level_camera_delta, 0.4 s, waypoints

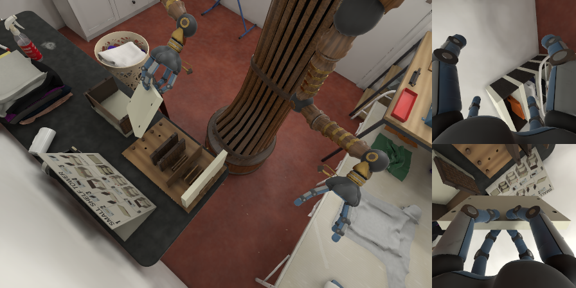R -199 722 601, -50 60 -62, -26 -79 -56, 31, tips 0 -27 177, 23 -3 177, -3 24 177, -24 2 177. L 475 802 105, -56 57 -60, -3 71 71, 195, tips 0 110 179, 110 0 179, 0 -110 179, -110 0 179. Base. Camera 1803, 9 90 44, 99 -10 0

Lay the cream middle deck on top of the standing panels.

R437535562492485545485t499519489i475516484m513476485r525482484 L500501499500500500500m500500500 B500500500
